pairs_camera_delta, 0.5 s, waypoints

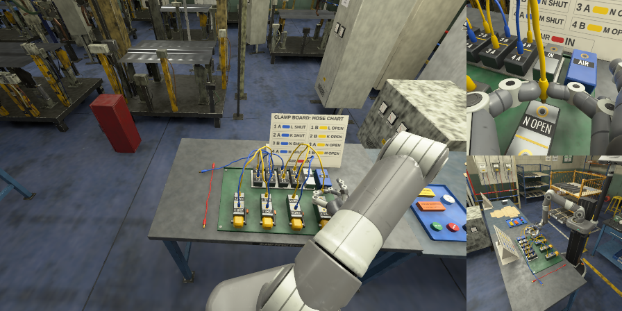R 415 166 965, -24 -41 88, 97 -18 18, 5, tips 0 -16 157, 30 95 176, 0 12 159, -30 94 176. Base. Head -13 45. Camera 904, 0 -70 -71

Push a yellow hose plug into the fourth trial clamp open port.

position x=+1 y=+17 z=+7 grip=-5 thumb thumb_x=+0 thumb_y=+12 thumb_z=-7 index index_x=+0 index_y=+1 index_z=+0 middle middle_x=+0 middle_y=-21 middle_z=-13 ring ring_x=+0 ring_y=+1 ring_z=+0 | base forward=+0 left=+0 turn_left=+0.0
